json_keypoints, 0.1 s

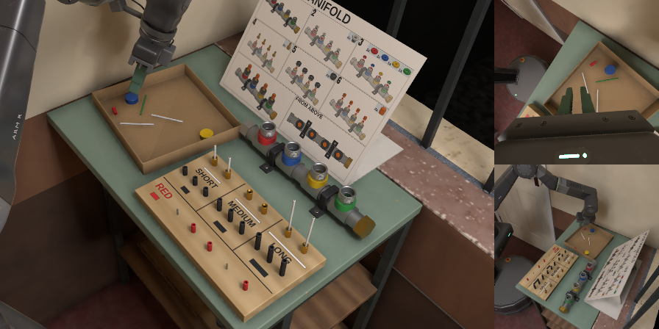R 659 153 127, -23 28 -93, 94 32 -13, 15. Base. Camera -67 -443 855, 63 29 -72, 47 -88 7
{"arm": {"points": [686.5, 119.6, 239.3, 642.9, 147.0, 129.5, 675.5, 158.3, 124.9]}, "base": [0.0, 0.0, 0.000]}

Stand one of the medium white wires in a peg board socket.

{"arm": {"points": [694.7, 111.7, 210.4, 647.8, 152.2, 106.2, 679.6, 166.0, 103.1]}, "base": [0.0, -0.1, 0.000]}
